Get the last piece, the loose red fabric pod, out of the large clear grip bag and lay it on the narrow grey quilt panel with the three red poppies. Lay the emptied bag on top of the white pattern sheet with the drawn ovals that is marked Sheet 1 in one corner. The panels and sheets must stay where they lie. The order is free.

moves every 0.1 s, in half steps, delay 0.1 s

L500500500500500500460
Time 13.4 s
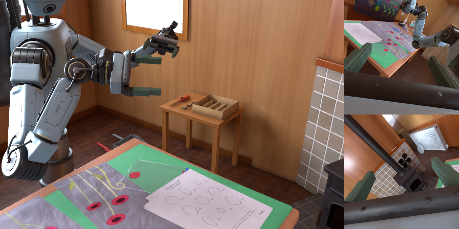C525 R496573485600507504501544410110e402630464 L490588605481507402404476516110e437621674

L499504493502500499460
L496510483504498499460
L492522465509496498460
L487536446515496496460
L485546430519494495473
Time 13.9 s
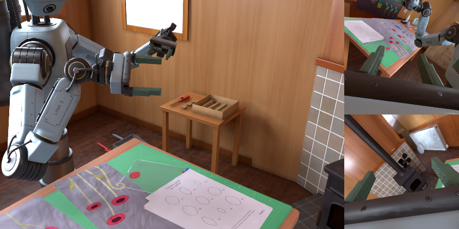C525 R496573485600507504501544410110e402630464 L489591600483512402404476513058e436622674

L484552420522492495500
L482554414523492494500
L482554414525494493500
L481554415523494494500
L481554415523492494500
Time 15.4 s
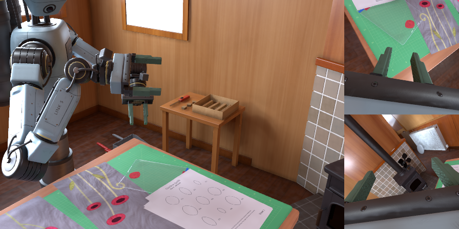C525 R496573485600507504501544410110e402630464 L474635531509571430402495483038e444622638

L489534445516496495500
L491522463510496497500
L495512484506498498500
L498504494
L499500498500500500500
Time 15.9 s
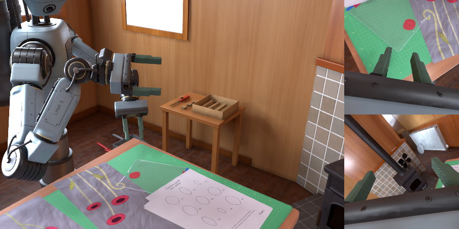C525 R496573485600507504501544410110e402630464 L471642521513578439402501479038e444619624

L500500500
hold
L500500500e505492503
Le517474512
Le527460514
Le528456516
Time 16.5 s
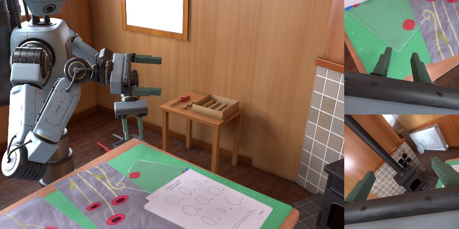C525 R496573485600507504501544410110e402630464 L471642520513578438402500479038e445617625

L500502497e523458512
L503512487497500500500e513472500
L508526478494502499500
L512542467492502499500
L511550460489500499500
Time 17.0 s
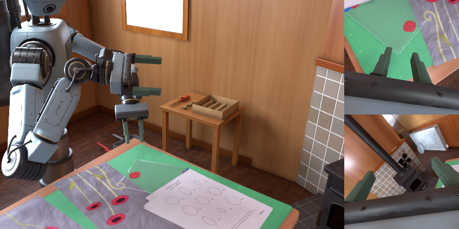C525 R496573485600507504501544410110e402630464 L472645518513577437402500480038e449609626

L511550460489500499500
L510544468492502496500
L506534482
L502526493497500500500
L502518499
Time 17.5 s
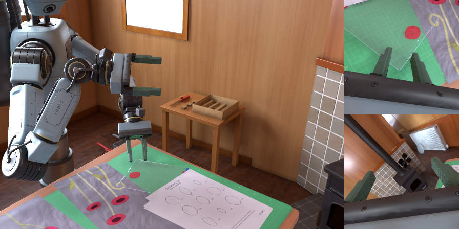C525 R496573485600507504501544410110e402630464 L475657509514571431402500481038e444615619

L501512502
hold
hold
L501510502501498502493
L501508502503498503490
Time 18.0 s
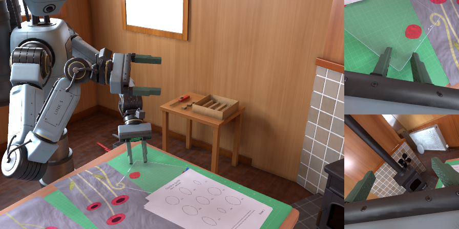C525 R496572485600507504501544410110e402630464 L475659509514570430402501481038e444616619

L498508501503500503490
L496506501503500500490
L497508503
L498508501503500503490
L498510501
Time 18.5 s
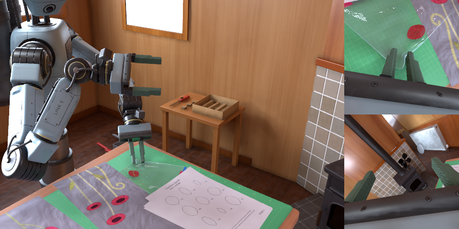C525 R496573485600507504501544410110e402630464 L475659509515570430402501480014e444616619

L498510501501500502495
L498510501501500502495
L500508503
hold
L500506503
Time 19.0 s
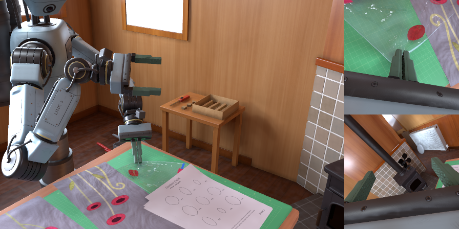C525 R496573485600507504501544410110e402630464 L475658509514570430402500480003e444616618

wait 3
R504506502499498498460 L498502504
R511512504497496497460 L497498505503502500500
R519520508495492494460 L489494509503504500500
R526526513495488491460 L480490516500506500500
R528532516494486489467 L473492527500510500500
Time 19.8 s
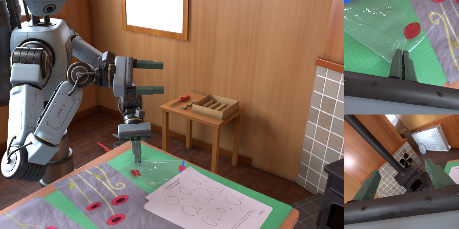C525 R498575486600504507505542409079e400632465 L474658510513571431402500481002e444616620

R529534517492484491500 L469496535500514500500
R531534516492484491500 L479498540500518500500
R530534515492486491500e482492491 L492502545500522500500
R528534516492486491500e478476476 L506504549501526502500
R526530513494486489500e480464465 L511504548501528502500
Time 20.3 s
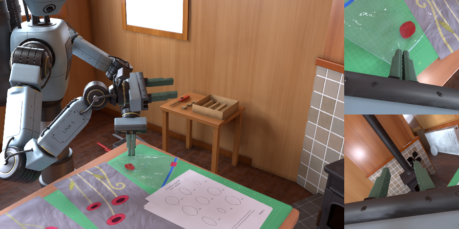C525 R506584490598496521521535409046e396634466 L468657519503571429400500495002e446617631

R519524508497490493500e486466470 L512502537500524500500
R512516506497494497500e492474478 L507502525500516500500
Re497484487 L503500513500508500500
L501502504
R500500500
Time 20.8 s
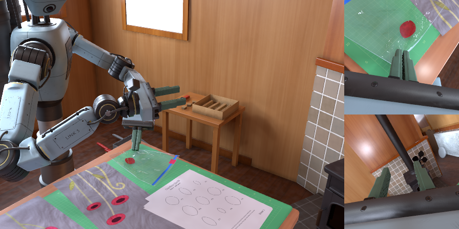C525 R511589492595492529530530410046e393626460 L470658528491571430401500513002e448616636

R500500500499500498500
hold
hold
R498508504498496501500 L500500500500500500538
R495516509494492499500e486462473 L500502500
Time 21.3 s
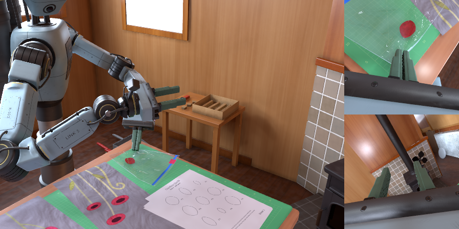C525 R511589492595491529530530409046e393626460 L471658528490571430401500513002e448616636

R491528515489486499500e478422451
R488538520483480498500e481382438
R486544524480476498500e495364443 L501496504
R487546528482474499500e514376457 L500488510
R486550534482472499500e528406475 L504474517
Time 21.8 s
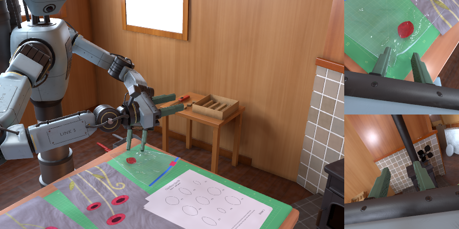C525 R508597497590495544544519412046e389603447 L471658529490571430401500514040e448616637

R485552535480472498500e531440488 L507460525497500500534
R482556535477470498500e532464495 L511454527490498500500
R482556535477470498500e534474498 L514452524483498501500
R484554531477472500500e533478499 L519454521476498502500
R483552524477476503500e530486502 L524456517470498504500
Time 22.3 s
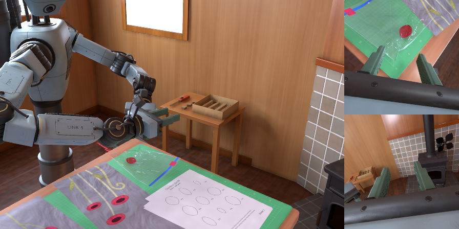C525 R504612507574504567567502426046e397587444 L473647535491566425401501512070e449614645

R481548515476480509500e516488500 L528458516467496504500
R481544508474484516500e507490499 L530458515464496503500
R481538502474488519500e500496500 L528458516464496503500
R482536497472490520500e498504501 L529458517466496502500
R481534492471490521500e497500500 L528456516466496502500
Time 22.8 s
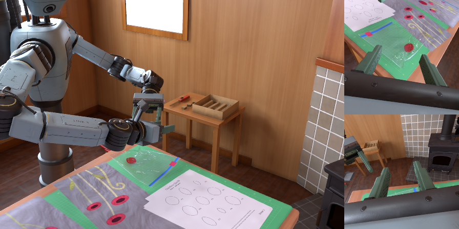C525 R499624511559527576580495440046e401584444 L480636539492539408400501509074e444622652

R480538491471492521500e503496500 L528456516464496503500
R480538491472492523500e508494501 L527458517467496504500
R481536492472492523500e514494501 L525460516468496502500
R481538489471492521500e517494502 L521468514474498503500
R480538491471492521500e520492502 L516480510481498502500
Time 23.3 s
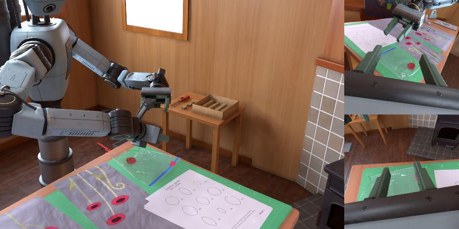C525 R494634509545557569585496448046e402583444 L488624543495509401400500505074e438629650

R480532491472492520500e523490502 L507488505490498500500
R482528491474492519500e522488505 L501496502
R487522493481494515500
R492516496488496510500
R493508498494498505500
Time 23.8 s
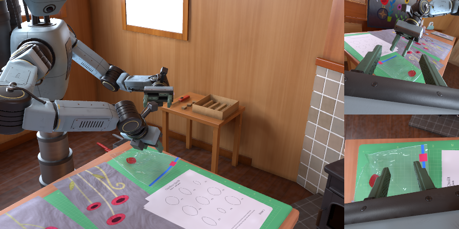C525 R489642507529579555589499455046e407580444 L490621545496500400400500504074e436632649

R497502500
hold
hold
R505516496500504500500
R508534494498508501500
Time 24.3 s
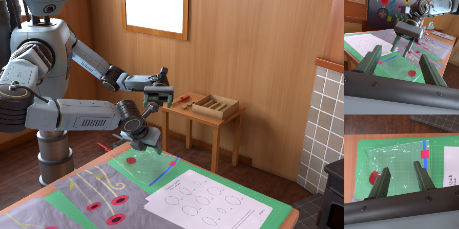C525 R488644506527581553589500455046e408580444 L490621545496500400400500504074e436632649

R511550491498514501500
R513560487498516501500e532478508 Le498500501
R510552490498512501500
R510540490497508500500
R501530494e526482510
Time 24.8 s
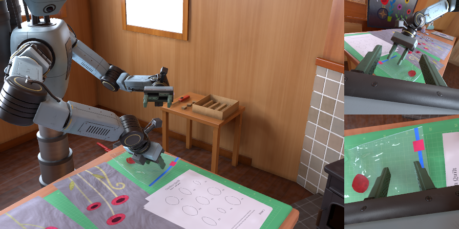C525 R491657504531582548584500446046e415576446 L490621545496500400400500504074e436631649

R499516498e514486504
R499512498e507494502
Re508498504
hold
hold
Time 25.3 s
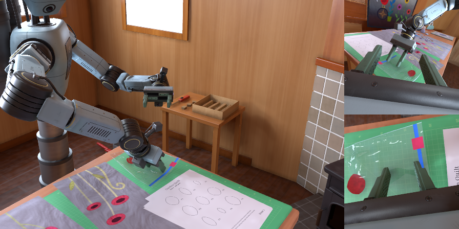C525 R492658504532582548583500445046e418573447 L490621545496500400400500504074e436632649

hold
R499508498498500501492
R500504500498500501490
R499504498498500501490 L502500499
R497504500500500500490
R497504500500500500490
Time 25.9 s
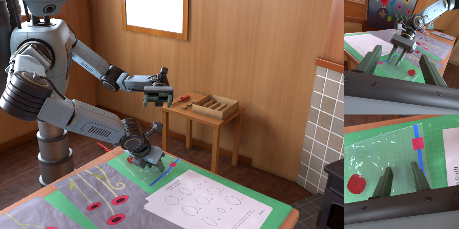C525 R492658504532582548583500445030e418573447 L490621545496500400400500504074e436632649

R498504501498500501490
hold
R497504500500500500492
hold
R497504500498498501494
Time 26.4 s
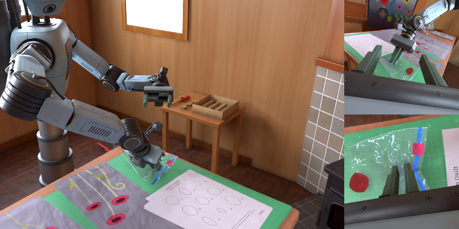C525 R492658504532581548583500444012e418573447 L490621545496500400400500504074e436632649

hold
hold
hold
hold
R497504500500500500495
hold
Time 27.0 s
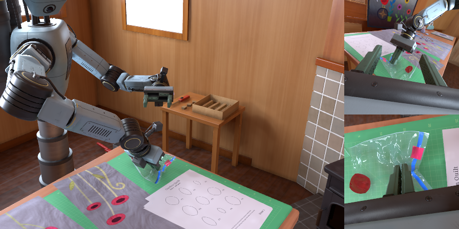C525 R492658504532582548583500445002e418573447 L490621545496500400400500504074e436632649

hold
hold
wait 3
Re508490504
Re516480507
Re516474507
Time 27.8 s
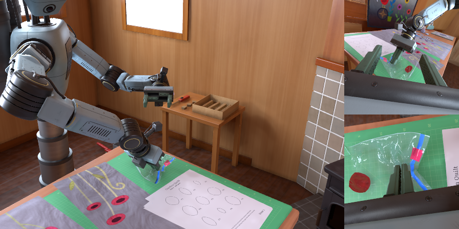C525 R492658503532582548583499445002e418573447 L490621545496500400400500504074e436631649

Re518474509
R497502500501500502500e513482507
R497494503506498501500e497498500
R498480507509494498500e476518489
R499462511516492495500
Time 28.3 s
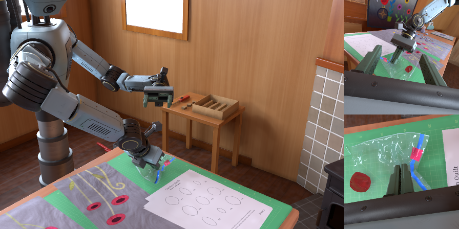C525 R491657504532580550584501446002e421568448 L490621545496500400400500504074e436632649

R500446516525490493500
R499436518529486492500
R501428520531486490500
R499430518531486490500
R497438518532486489500e478550502
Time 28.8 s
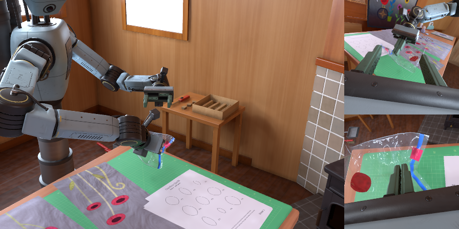C525 R491641508531563571589506456002e408582445 L490621545496500400400500504074e436631649

R498452520532486489500
R498464520531486490500
R498472523531486490500e503536507
R498480523532486489500e507546512
R498482523532486489500
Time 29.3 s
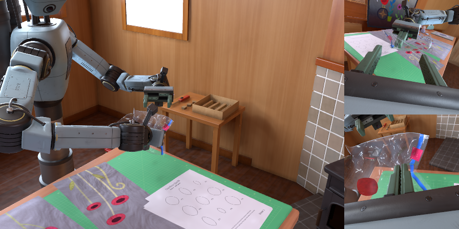C525 R491630513525537590595508470002e405594446 L490621545496500400400500504074e436631649

R498482523532486489500
R496482521531486490500
R496480521531484490500
R498480520531484490500
R497482518531486490500
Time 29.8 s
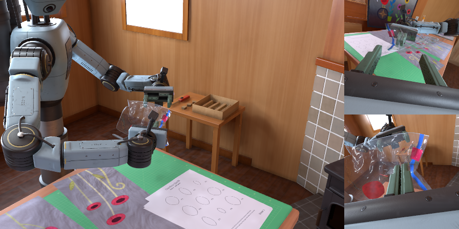C525 R490624518514506599599505485002e408611452 L490621545496500400400500504074e436631649

R495482517528488490500
R496484514525490493500
R496490508516492495500
R498496504510496497500
hold
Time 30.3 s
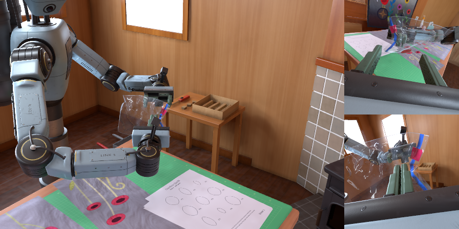C525 R489621521505484599600500495002e412622460 L490621545496500400400500504074e436631649

hold
L494500487
L487502472
L479504452
R500498500 L477504439
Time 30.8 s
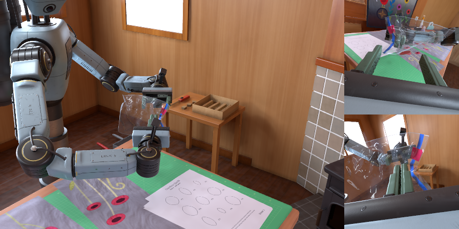C525 R489621521505483598600500495002e413623461 L488621541496500400400500504074e436632647

L477504436
L482504445
L490502456
L495500463
L498500466
